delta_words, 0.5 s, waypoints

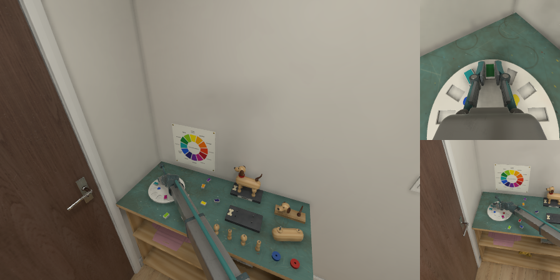R -331 855 937, -49 54 68, 81 -1 59, 19. Base. Camera 894, 0 51 86, 100 0 0

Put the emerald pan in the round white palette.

R down 3 tipnear 1 open 12 B500500500
